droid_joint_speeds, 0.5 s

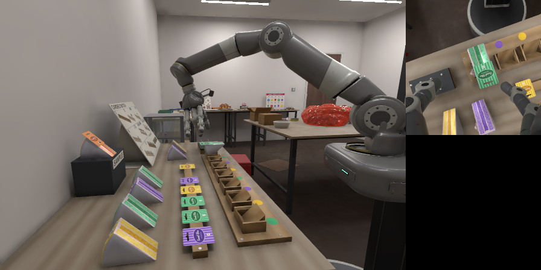R joints 21 44 6 62 -48 112 -137, 623 -220 924, -32 -3 -95, 7 100 -6, 112, tips 0 -72 177, 30 125 157, 0 63 178, -30 125 157. Torso joints 619. Base. Camera 453 682 1071, 18 -96 -19, -98 -18 -1

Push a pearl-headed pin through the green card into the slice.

[0.15, -0.07, -0.07, 0.10, 0.27, -0.26, 0.57, 0.50, 0.000, 0.027, -0.001, 0.000, 0.000, 0.000, 0.000, -0.036, -0.016, 0.000, 0.000, 0.000, 0.000, 0.000, 0.000, 0.000]
